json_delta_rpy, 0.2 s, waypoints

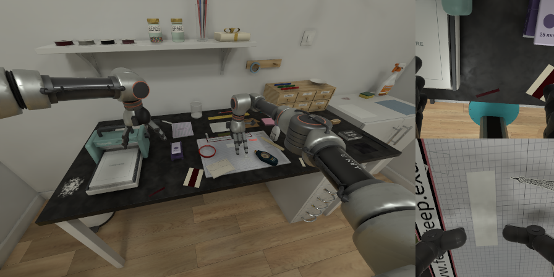R 747 -304 29, 0 0 -100, -100 0 0, 35, tips 0 -27 128, 23 102 129, 0 25 130, -23 102 129. L 666 130 179, 0 0 -100, 0 -100 0, 126, tips 0 76 145, 23 -74 147, 0 -74 147, -23 -74 147. Camera 134 -18 571, 77 -17 -62, -21 -98 0

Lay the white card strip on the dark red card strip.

{"right": {"position": {"x": 0.1, "y": -0.5, "z": -23.3}, "rotation": {"roll": 0.2, "pitch": 0.2, "yaw": 1.0}, "thumb": {"thumb_x": 0.0, "thumb_y": 0.1, "thumb_z": 0.1}, "index": {"index_x": 0.0, "index_y": -0.1, "index_z": 0.1}, "middle": {"middle_x": 0.0, "middle_y": -1.7, "middle_z": -0.2}, "ring": {"ring_x": 0.0, "ring_y": -0.6, "ring_z": 0.6}}, "left": {"position": {"x": -0.1, "y": 0.1, "z": 0.2}}}
